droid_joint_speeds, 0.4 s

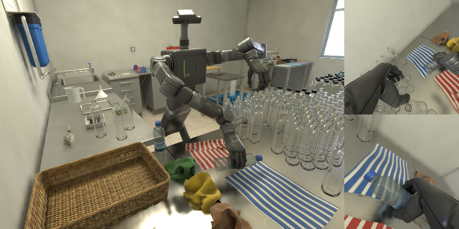R joints 80 23 -117 75 38 -59 105, 599 -171 53, 9 -4 -100, 92 -39 10, 47, tips 16 16 124, 21 78 125, 4 77 126, -12 78 121, -27 77 109. L joints 98 31 -83 104 67 -81 62, 503 54 362, 0 0 -100, -98 22 0, 45, tips 15 -17 124, 21 -77 125, 4 -77 125, -13 -77 121, -28 -79 110. Torso joints 362. Base. Camera 1023 -813 604, -77 52 -38, 57 82 -4

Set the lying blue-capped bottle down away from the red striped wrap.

[-0.04, -0.12, -0.02, -0.47, 0.08, 0.50, -0.43, 0.67, 0.000, 0.000, 0.000, 0.000, 0.000, 0.000, 0.000, 0.000, 0.000, 0.000, 0.000, 0.000, 0.000, 0.000, 0.000, 0.00, 0.00, 0.00, 0.00, 0.00, 0.00, 0.00, 0.53, 0.000, 0.000, 0.000, 0.000, 0.000, 0.000, 0.000, 0.000, 0.000, 0.000, 0.000, 0.000, 0.000, 0.000, 0.000, 0.002, 0.000, 0.000, 0.000]
